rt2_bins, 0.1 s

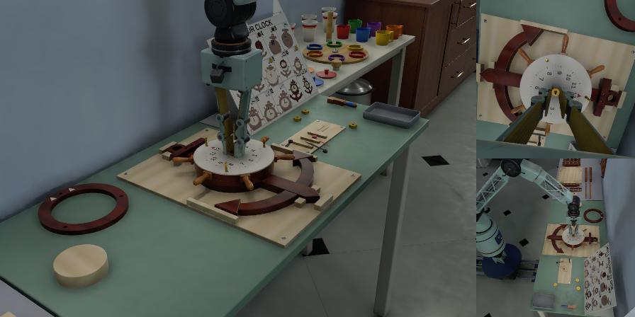R 893 -35 78, 0 -1 -100, 100 6 0, 20. Base. Camera 175 898 657, 53 -71 -46, -80 -60 -1

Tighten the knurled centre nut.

0 128 128 128 128 128 97 232 128 128 128
